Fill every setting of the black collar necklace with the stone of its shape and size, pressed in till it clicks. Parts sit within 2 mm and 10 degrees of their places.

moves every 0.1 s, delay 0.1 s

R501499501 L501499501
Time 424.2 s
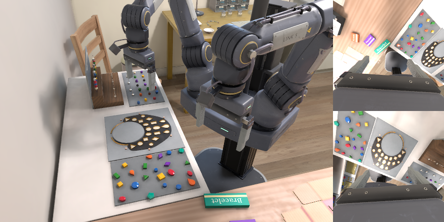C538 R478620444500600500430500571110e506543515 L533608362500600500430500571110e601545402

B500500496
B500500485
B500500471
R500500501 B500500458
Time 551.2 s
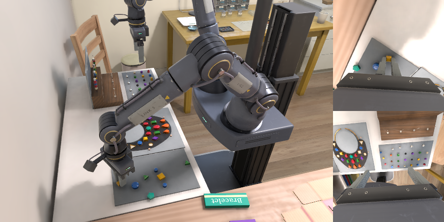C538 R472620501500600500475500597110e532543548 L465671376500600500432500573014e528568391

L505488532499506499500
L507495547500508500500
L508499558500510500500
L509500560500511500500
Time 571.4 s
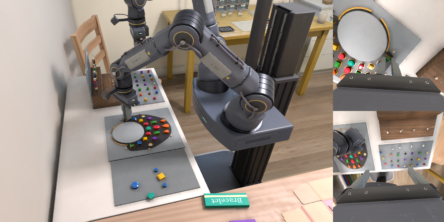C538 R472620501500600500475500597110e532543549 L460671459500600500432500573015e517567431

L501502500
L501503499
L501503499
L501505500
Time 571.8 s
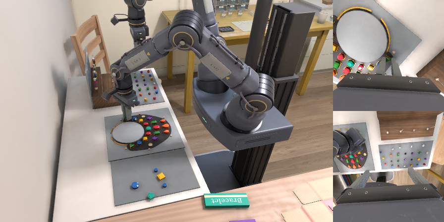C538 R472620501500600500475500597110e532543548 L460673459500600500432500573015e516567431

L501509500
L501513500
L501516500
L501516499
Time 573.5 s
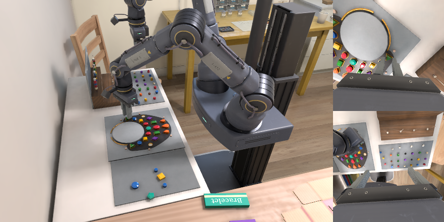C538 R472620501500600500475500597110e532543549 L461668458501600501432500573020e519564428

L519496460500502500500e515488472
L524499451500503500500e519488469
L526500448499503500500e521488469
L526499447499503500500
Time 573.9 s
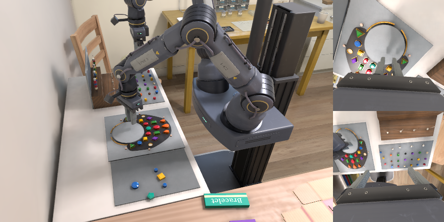C538 R472620501500600500475500597110e532543548 L469666440500600500435500576020e528558415

L525499448500503500500
L525500447500503500500
L525500448500503500500
L526500446500503500500
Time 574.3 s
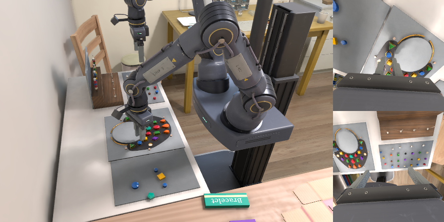C538 R472620501500600500475500597110e532543548 L478666420500600500438500579020e535555406

L525501449500503500500
L523502454499503499500
L519501462499503499500
L512500475
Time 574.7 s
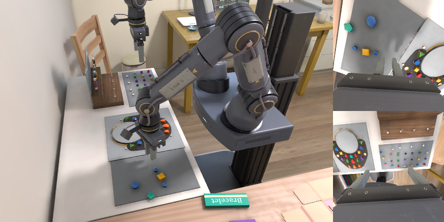C538 R472620501500600500475500597110e532543548 L490667395501600500443500582020e547553395

L507501487
L503500495
hold
hold
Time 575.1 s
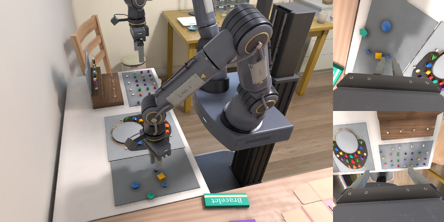C538 R472620501500600500475500597110e532543548 L492667390501600500443500582020e548553394

hold
L501502500500501500503
L501505500
L501508501500501501500
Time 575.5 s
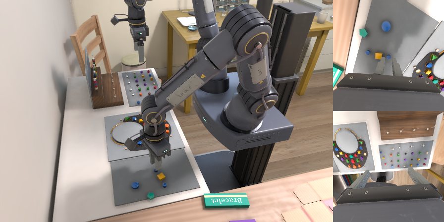C538 R472620501500600500475500597110e532543548 L492668390501600500444500583023e547554393

L501510501500502501500
L501510500
L501509500
L501506500
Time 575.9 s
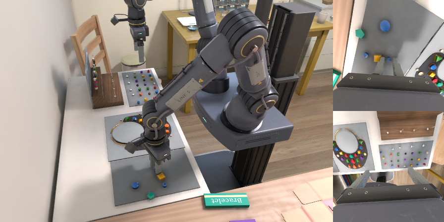C538 R472620501500600500475500597110e532543548 L492673389500600500445500584023e545555393

L501503501
hold
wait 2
L500499500500500500477
hold
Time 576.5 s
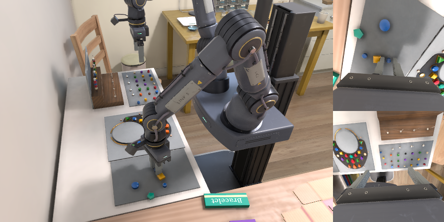C538 R472620501500600500475500597110e532543548 L493674390500600500445500584023e544556393

hold
hold
hold
hold
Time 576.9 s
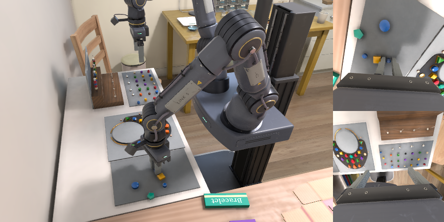C538 R472620501500600500475500597110e532543548 L492673390500600500445500584013e544556393

hold
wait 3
L501493501
L501487502
L499483510500502500500
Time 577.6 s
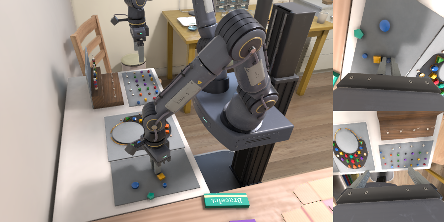C538 R472620501500600500475500597110e532543548 L492672390500600500445500584012e545555393

L497483520500503500500
L492488539500506500500
L489496554500508500500
L489501557500508500500
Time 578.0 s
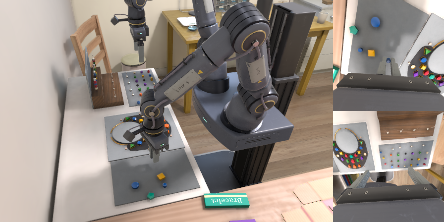C538 R472620501500600500475500597110e532543548 L490666402500600500451500587012e545552399

L491505549500507500500
L495508532500505500500
L498510515
L500509504
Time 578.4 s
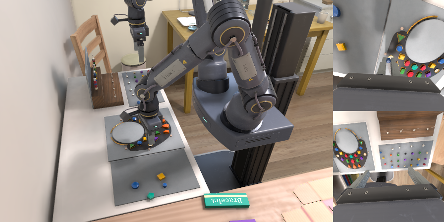C538 R472620501500600500475500597110e532543548 L486669420501600499459501591012e538554405

L500506501
L501503500
hold
hold
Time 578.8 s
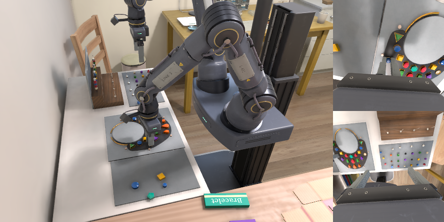C538 R472620501500600500475500597110e532543548 L486671420500600500459500591012e536555405

hold
L501500500
L501501500
L501502500
L500503500
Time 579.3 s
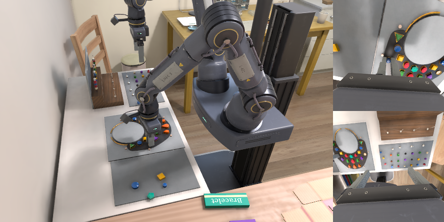C538 R472620501500600500475500597110e532543548 L486672420500600500459500591012e536555405

L501505500
L501507500e495506496
L501511500e493507496
L501514499e491508499
